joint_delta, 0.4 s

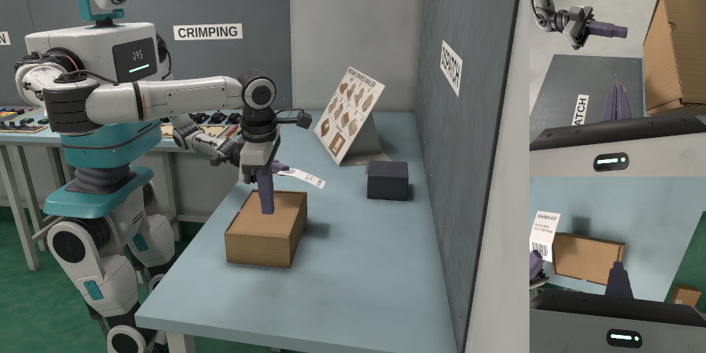R joints 89 45 -90 79 -83 84 33, 542 -252 149, 0 17 -99, 1 -99 -17, 0. L joints 9 16 -41 102 -13 -5 -48, 530 -53 152, 76 -65 6, -8 -18 -98, 0. Torso joints 388. Base. Camera 763 -1062 564, -25 89 -38, 97 25 -5

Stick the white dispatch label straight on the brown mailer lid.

R500500500501500500500500 L485412401563436271439501 B500500500
